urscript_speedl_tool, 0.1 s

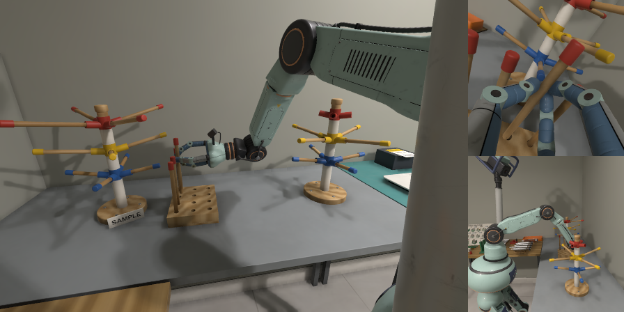R -181 226 646, -98 7 -16, -16 3 99, 10, tips 0 -17 148, 8 7 147, -9 6 147. Base. Camera 401, -1 33 95, 100 2 0

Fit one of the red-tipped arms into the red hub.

speedl(in_tool([0.030, 0.029, -0.219, 0.20, -0.81, 0.39]), a=5)
rq_move(255)
set_thumb([0.000, 0.000, 0.000])
set_index([0.000, 0.000, 0.000])
set_middle([0.000, 0.000, 0.000])
set_base([0.000, 0.000, 0.00])
